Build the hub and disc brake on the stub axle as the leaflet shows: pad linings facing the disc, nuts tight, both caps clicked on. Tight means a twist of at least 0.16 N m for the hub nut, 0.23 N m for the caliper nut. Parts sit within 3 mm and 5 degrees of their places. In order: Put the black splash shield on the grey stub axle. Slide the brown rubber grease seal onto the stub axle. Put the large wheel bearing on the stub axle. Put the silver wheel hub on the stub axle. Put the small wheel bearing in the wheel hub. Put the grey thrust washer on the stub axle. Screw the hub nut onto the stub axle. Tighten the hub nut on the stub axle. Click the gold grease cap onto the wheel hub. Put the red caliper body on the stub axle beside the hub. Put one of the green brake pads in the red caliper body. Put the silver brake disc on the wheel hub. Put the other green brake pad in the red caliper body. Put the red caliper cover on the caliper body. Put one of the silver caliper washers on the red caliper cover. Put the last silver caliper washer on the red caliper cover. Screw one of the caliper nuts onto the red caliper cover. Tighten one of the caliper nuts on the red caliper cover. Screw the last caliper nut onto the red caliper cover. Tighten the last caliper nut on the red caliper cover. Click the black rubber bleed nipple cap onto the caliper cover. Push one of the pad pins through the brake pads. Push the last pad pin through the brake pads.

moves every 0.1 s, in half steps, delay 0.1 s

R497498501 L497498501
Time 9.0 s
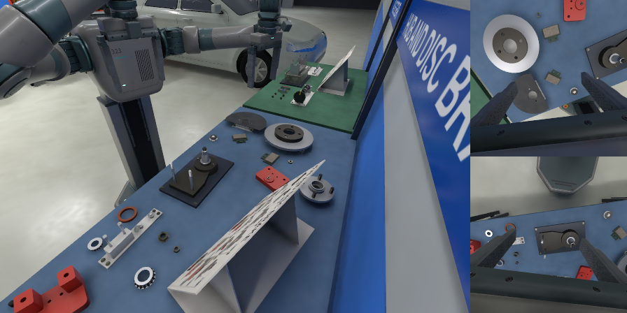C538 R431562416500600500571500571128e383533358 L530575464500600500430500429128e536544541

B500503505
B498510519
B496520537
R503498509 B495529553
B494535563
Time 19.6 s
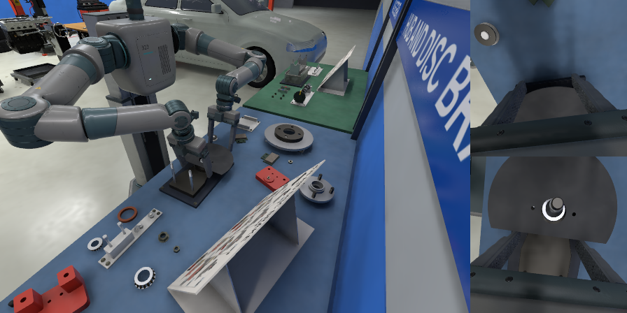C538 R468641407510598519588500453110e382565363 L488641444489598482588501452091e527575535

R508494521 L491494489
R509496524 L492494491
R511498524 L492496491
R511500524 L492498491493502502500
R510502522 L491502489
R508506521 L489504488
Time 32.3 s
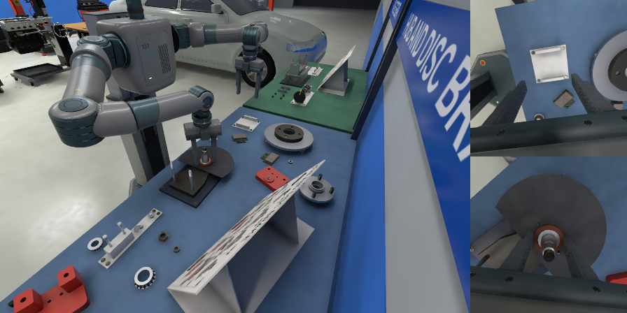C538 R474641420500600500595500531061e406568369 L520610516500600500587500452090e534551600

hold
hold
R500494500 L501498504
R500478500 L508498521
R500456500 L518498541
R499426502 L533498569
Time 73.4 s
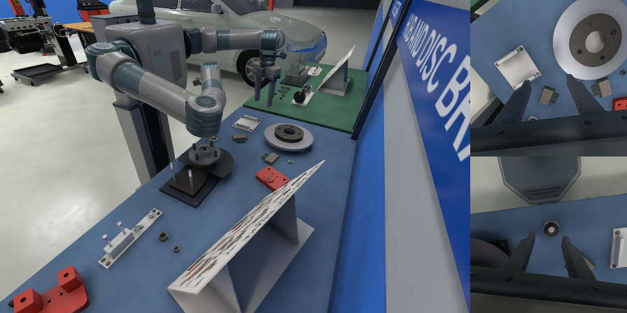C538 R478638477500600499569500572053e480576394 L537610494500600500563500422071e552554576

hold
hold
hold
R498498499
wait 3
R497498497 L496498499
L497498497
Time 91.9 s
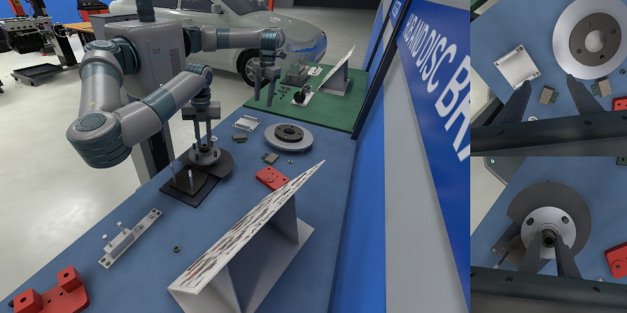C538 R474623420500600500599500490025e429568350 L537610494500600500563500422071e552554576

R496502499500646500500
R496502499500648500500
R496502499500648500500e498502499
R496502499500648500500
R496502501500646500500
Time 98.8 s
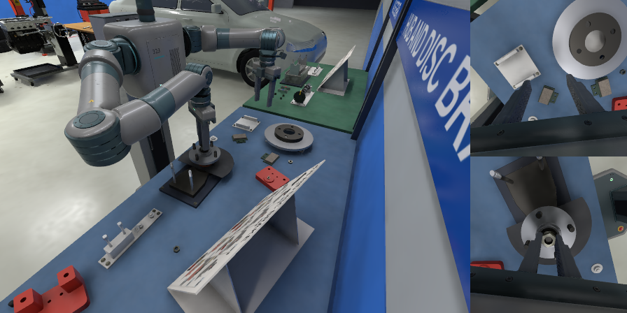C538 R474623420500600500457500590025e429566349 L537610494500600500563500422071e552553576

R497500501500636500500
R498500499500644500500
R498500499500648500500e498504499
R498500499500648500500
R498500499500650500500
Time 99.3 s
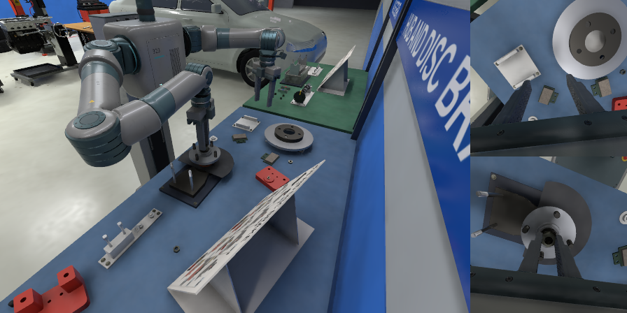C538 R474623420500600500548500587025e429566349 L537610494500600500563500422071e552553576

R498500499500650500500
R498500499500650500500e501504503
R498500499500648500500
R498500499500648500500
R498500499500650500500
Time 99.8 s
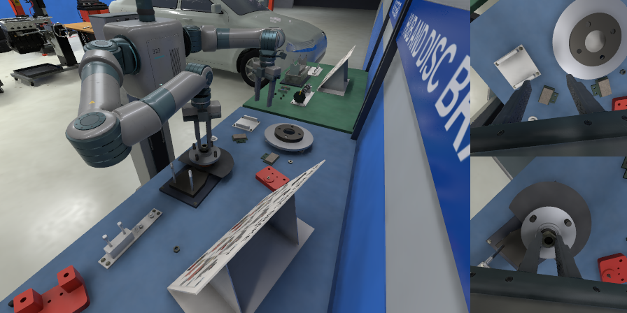C538 R474623420500600500600500506025e429567349 L537610494500600500563500422071e552554576

R498500499500650500500
R498500499500650500500e498504499
R498500499500648500500
R496500499500648500500
R496500499500650500500
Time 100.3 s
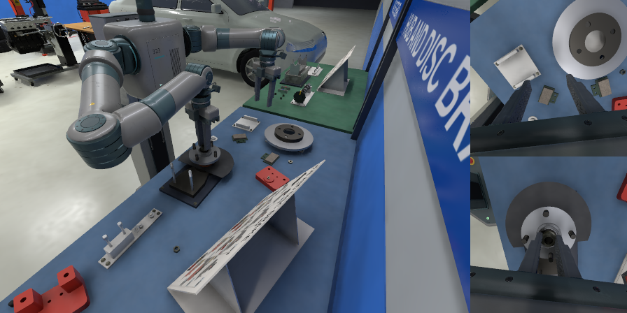C538 R475623420500600500558500419025e429568350 L537610494500600500563500422071e552553576

R496500499500650500500e499504502
R496500499500650500500
R496500499499648502500
R496500501499648502500
R496500501499650502500e505504504
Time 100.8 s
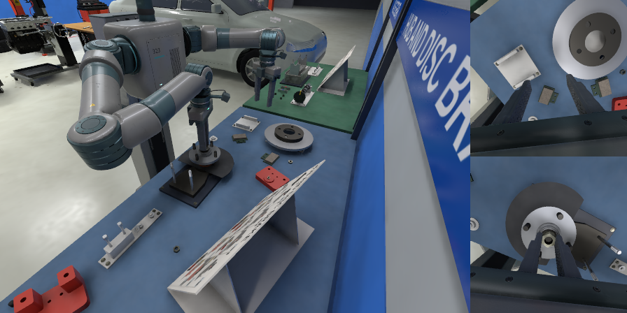C538 R475623420500600500463500407025e429569350 L537610494500600500563500422071e552553576

R496500501500650500500
R496500501500650500500
R497500501500648500500
R497500501499620502500
R497500501499578502500
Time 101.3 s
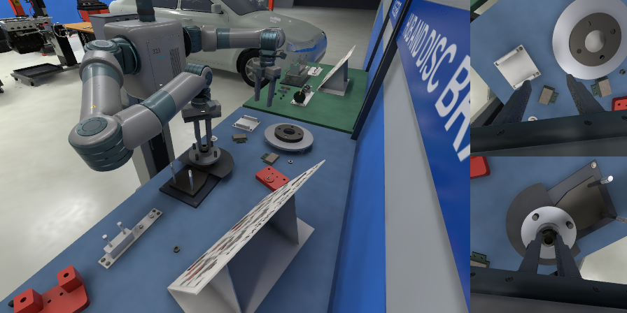C538 R474623420500600500402500480025e429570350 L537610494500600500563500422071e552553576

hold
hold
hold
hold
R497500501500500500514
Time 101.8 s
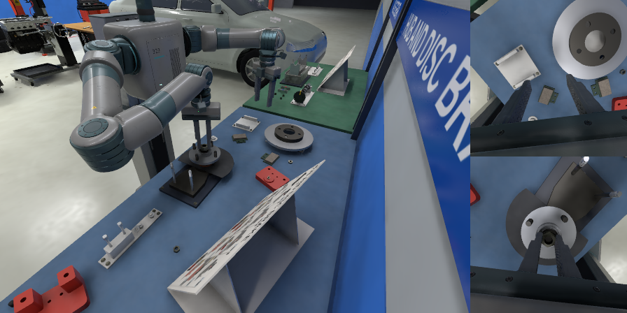C538 R474623420500600500400500497025e429571350 L537610494500600500563500422071e552553576

R497500501500500500513
hold
R497498501500472500500e499494497
R497498501500428500500
R498496499500388500500
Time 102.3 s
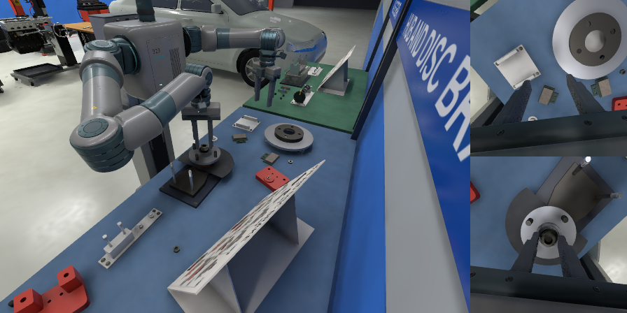C538 R474623420500600500401500485038e429570350 L537610494500600500563500422071e552553576

R498498499500364500500
R498498499500354500500
R497498501500352500500e499492497
R499498502500352500500
R499498502500352500500
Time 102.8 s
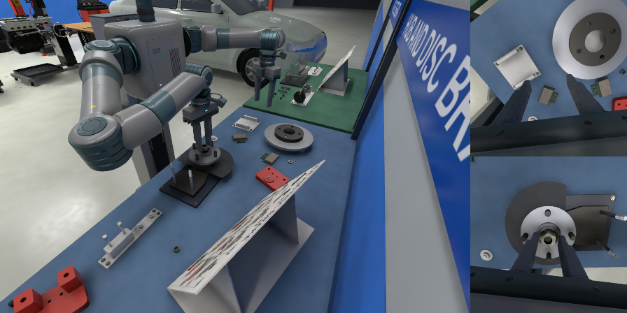C538 R474623420500600500455500411038e429569350 L537610494500600500563500422071e552553576

R499498502500350500500
R497498501500350500500
R497498501500350500500e499494497
R497498501500352500500
R497498501500352500500
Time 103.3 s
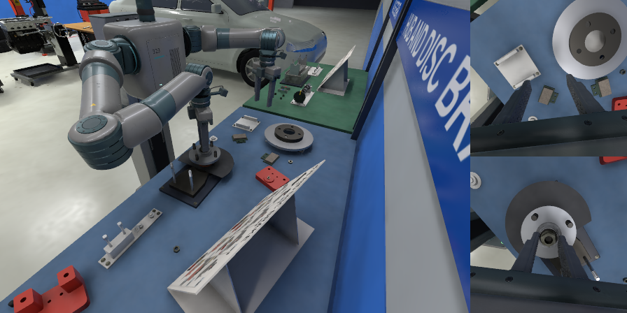C538 R474623420500600500552500414038e429568350 L537610494500600500563500422071e552553576

R497500501500352500500
R498500499500350500500
R498500499500350500500e498496499
R500498500500350500500
R499498502500352500500
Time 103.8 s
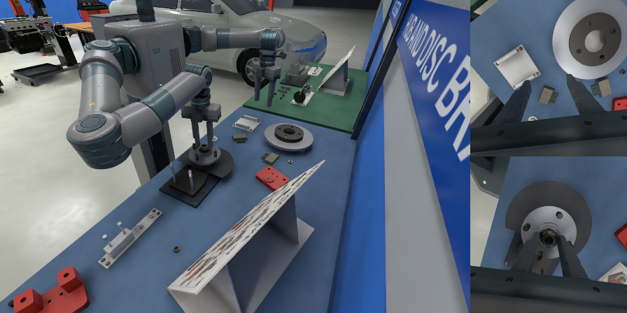C538 R474623420500600500600500498038e429567349 L537610494500600500563500422071e552553576

R499498502500352500500
R497498501500352500500e500496500
R497498501500350500500
R498498499500350500500
R497498501500350500500e499492497
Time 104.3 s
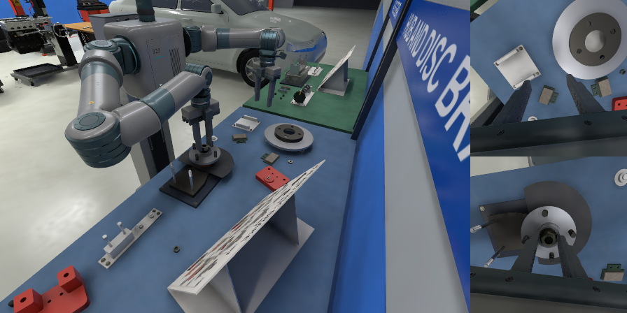C538 R474623420500600500555500584038e429567349 L537610494500600500563500422071e552553576

R498498499500352500500
R497498501500352500500
R497498501500352500500
R497498501500380500500
R497498501500422500500
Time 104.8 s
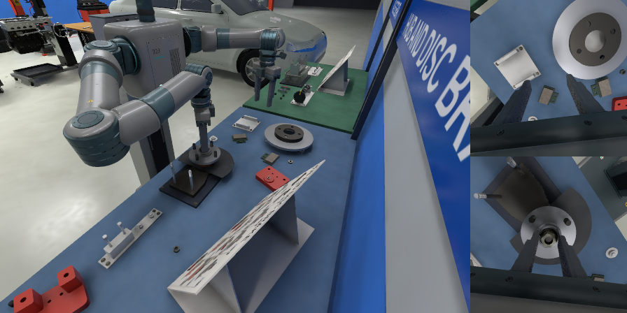C538 R474623420500600501461499592038e429566349 L537610494500600500563500422071e552554576

hold
hold
hold
R500500500498500499462
hold
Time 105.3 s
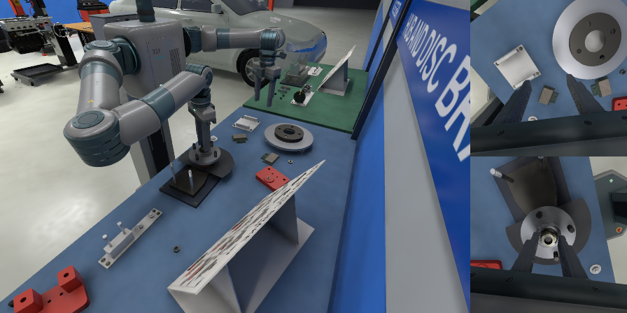C538 R474623420500600500447500585026e429566349 L537610494500600500563500422071e552554576

hold
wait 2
R497500501500528500500
R497500501500572500500e500496500
R497500501500612500500
R497500501500636500500
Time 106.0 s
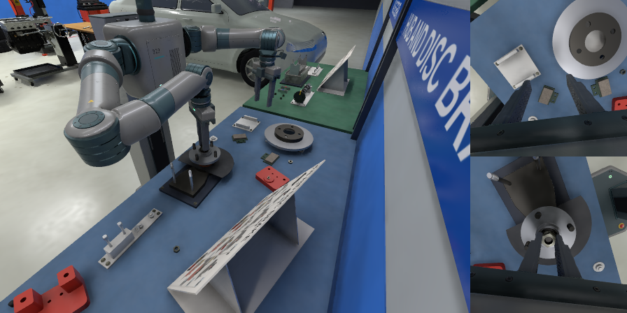C538 R474623420500600500464500593025e429565349 L537610494500600500563500422071e552554576

R500500500500644500500
R500500500500648500500
R500500500500648500500
R498500499500650500500e499504502
R498500499500650500500
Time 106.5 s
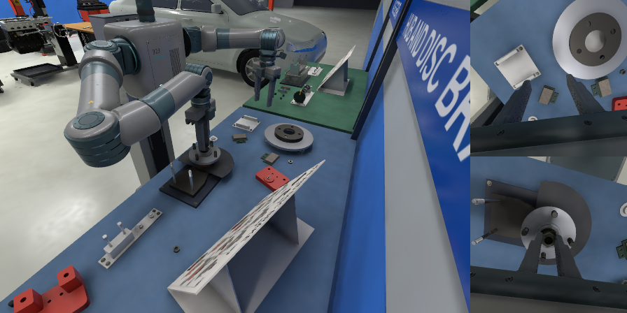C538 R474623420500600501557500582025e429567349 L537610494500600500563500422071e552554576

R498500499500650500500
R498500499500650500500
R498500499500648500500e500504500
R498500499500648500500
R498500499500648500500
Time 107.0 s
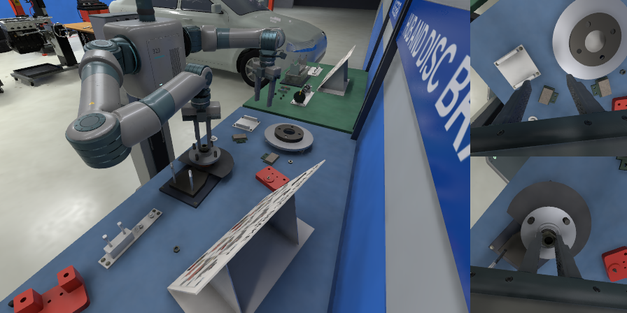C538 R474623420500600500600500496025e429567349 L537610494500600500563500422071e552553576

R498500499500650500500
R498500499500650500500e500504500
R496500499500650500500
R496500499500650500500
R496500499500650500500
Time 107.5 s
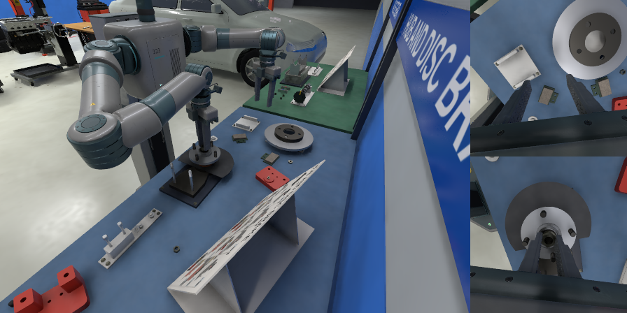C538 R475623420501600500550500413025e429568350 L537610494500600500563500422071e552553576

R496500499500648500500
R496500499500648500500e501506503
R496500501500648500500
R496500501500650500500
R496500501500650500500e500504500
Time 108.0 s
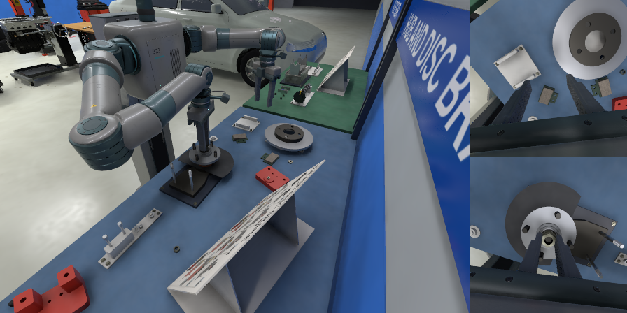C538 R475623420500600500453500412025e429570350 L537610494500600500563500422071e552553576

R496500501500650500500
R496500501500648500500
R497500501500620500500
R497500501500578500500
hold
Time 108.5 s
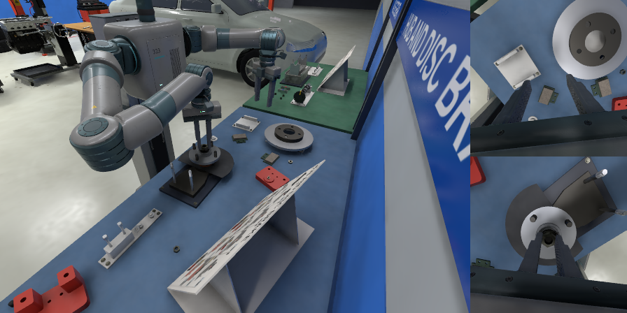C538 R474623420500600500401500486025e429570350 L537610494500600500563500422071e552553576

hold
hold
hold
R497500501500500500514
R497500501500500500513
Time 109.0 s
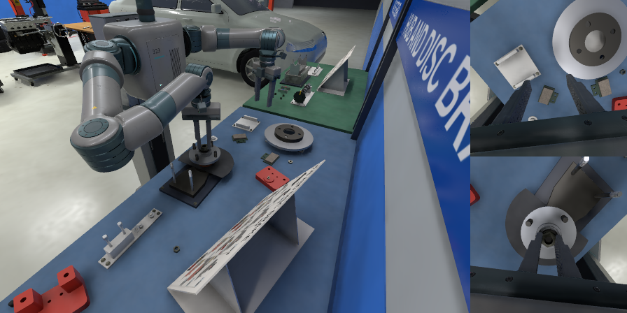C538 R474623420500600500400500496025e429571350 L537610494500600500563500422071e552553576

hold
hold
hold
R497498501500472500500
R497498501500428500500e499494497
R497498501500388500500
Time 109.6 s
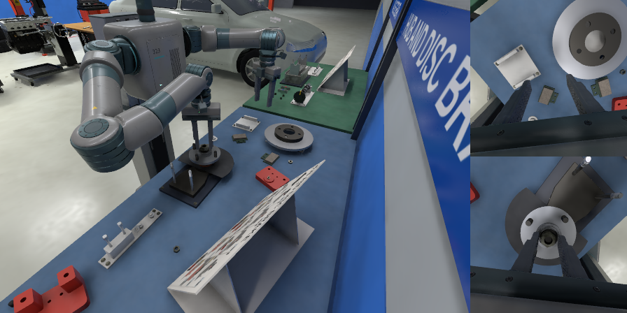C538 R474623420500600500401500485038e429571350 L537610494500600500563500422071e552553576

R498498499500364500500
R498498499500356500500
R498498499500352500500
R499498502500350500500e497492495
R499498502500350500500
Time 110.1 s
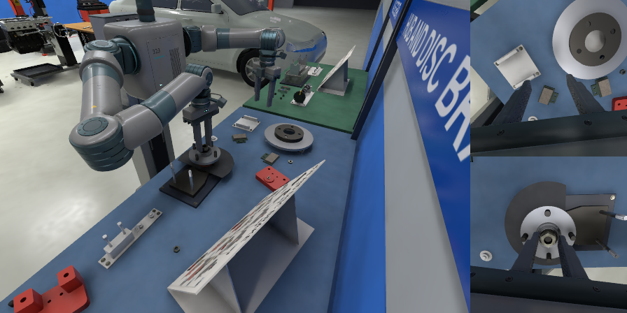C538 R474623420500600500455500411038e429570350 L537610494500600500563500422071e552553576

R499498502500350500500
R497498501502352501500
R497498501502352501500
R497498501502352501500e498494499
R497500501500352500500
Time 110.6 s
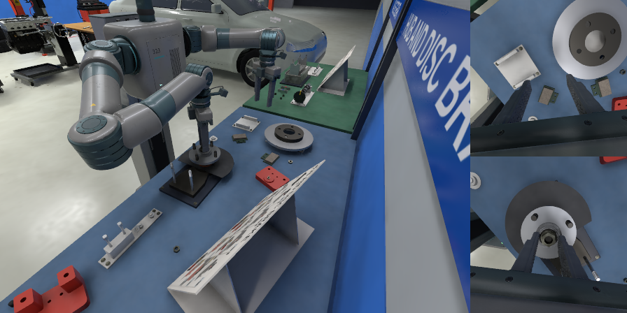C538 R474623420500600500552500414038e429569350 L537610494500600500563500422071e552553576

R500498500500350500500
R498498499500350500500
R498498499500350500500
R497498501500352500500e499496497
R497500501500352500500
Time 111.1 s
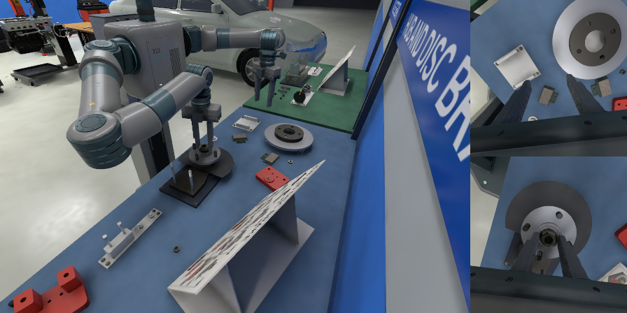C538 R474623420500600500600500498038e429568350 L537610494500600500563500422071e552553576

R497498501500352500500
R497498501500350500500e499492497
R499498502500350500500
R499498502500350500500
R499500502500352500500
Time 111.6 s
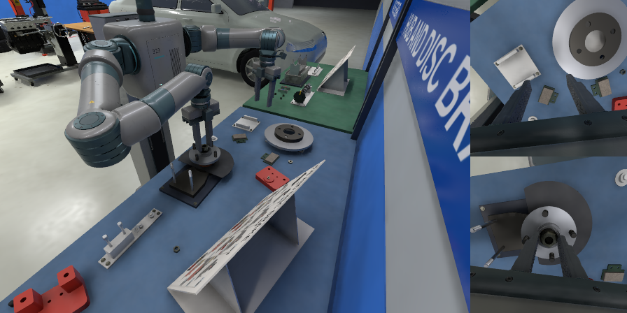C538 R474623420500600500555500584038e429566349 L537610494500600500563500422071e552553576

R498498499500352500500
R498498499500352500500e500494500
R498498499500352500500
R497498501500378500500
R497498501500422500500
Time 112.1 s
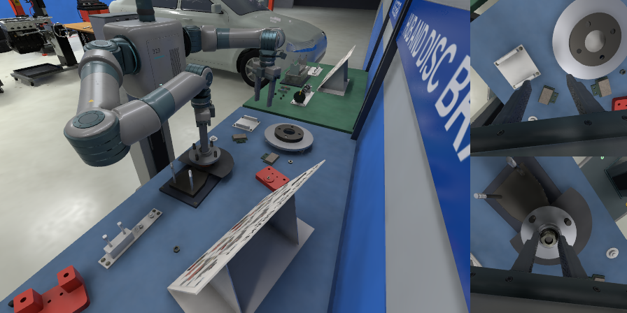C538 R474623420500600500461500592038e429566349 L537610494500600500563500422071e552553576

hold
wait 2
R497500501500500500462
hold
hold
R500498500
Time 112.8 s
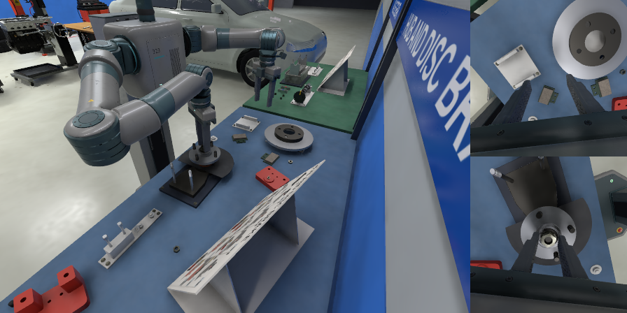C538 R474623420500600500447500585038e429566349 L537610494500600500563500422071e552553576

hold
hold
hold
R497498501500528500500
R497498501500570500500
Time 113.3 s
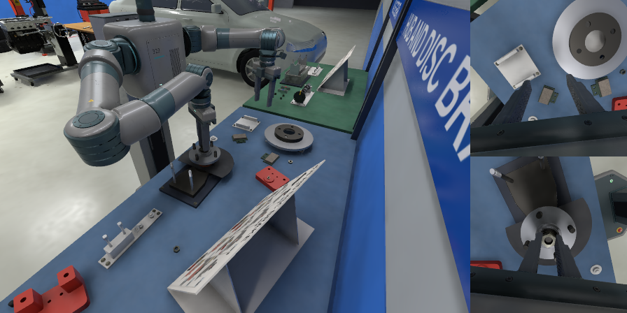C538 R474623420500600500449500586025e429566349 L537610494500600500563500422071e552553576

R497498501500612500500e501500503
R499498502500636500500
R500498500500646500500
R500498500500648500500
R500498500500648500500
